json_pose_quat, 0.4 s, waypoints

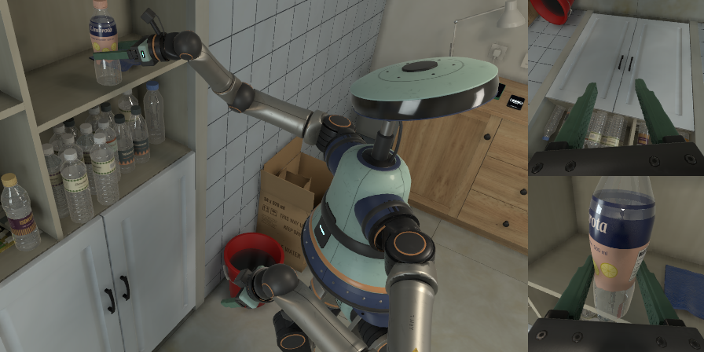R 653 -381 470, 87 -43 -24, -44 -90 0, 53. L 393 131 110, 25 -57 -78, 65 70 -29, 52. Camera 552 810 988, -22 -76 -61, -97 22 9
{"right": {"position": [0.653, -0.381, 0.470], "rotation": [0.138, 0.768, -0.177, 0.600], "gripper": 0.053}, "left": {"position": [0.393, 0.131, 0.110], "rotation": [0.224, 0.304, 0.894, -0.241], "gripper": 0.052}}

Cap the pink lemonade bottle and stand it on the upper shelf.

{"right": {"position": [0.682, -0.424, 0.468], "rotation": [0.153, 0.762, -0.197, 0.597], "gripper": 0.044}, "left": {"position": [0.393, 0.130, 0.110]}}
